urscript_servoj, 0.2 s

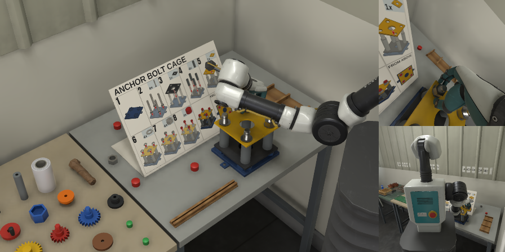R joints 28 -1 73 -39 -112 99, 468 -326 145, -1 0 -100, -34 -94 1, 40, tips 15 19 124, 24 74 125, 6 74 126, -10 40 66, -21 39 59. Torso joints 456. Base. Camera 163 989 1237, 27 -70 -66, -94 -34 -2
servoj([0.4969, -0.0239, 1.2805, -0.6816, -1.9531, 1.7304])
rq_move(150)
set_thumb([0.015, 0.019, 0.124])
set_index([0.024, 0.074, 0.125])
set_middle([0.006, 0.074, 0.126])
set_ring([-0.010, 0.040, 0.066])
set_little([-0.021, 0.039, 0.059])
set_torso([0.456])
set_base([0.000, 0.000, 0.0000])

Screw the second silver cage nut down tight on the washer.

servoj([0.4513, -0.0251, 1.3546, -0.6930, -1.8855, 1.6019])
rq_move(149)
set_little([-0.021, 0.038, 0.059])
set_base([0.000, 0.000, 0.0002])
